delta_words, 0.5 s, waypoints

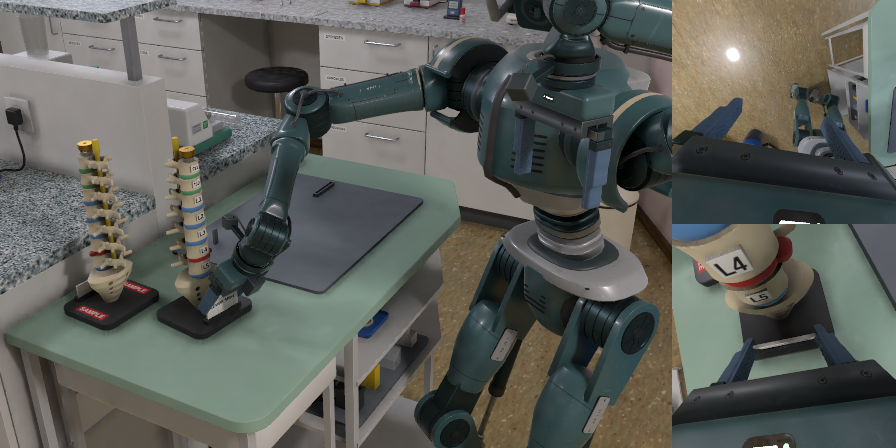R -234 784 1290, -49 81 33, 62 5 79, 79. L 257 378 880, 0 100 0, -46 0 89, 110. Base. Camera 1639, -1 44 90, 100 2 0

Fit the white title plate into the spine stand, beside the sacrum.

R left 1 down 7 near 2 tipaway 2 tipright 1 close 4 L right 0 B500500500
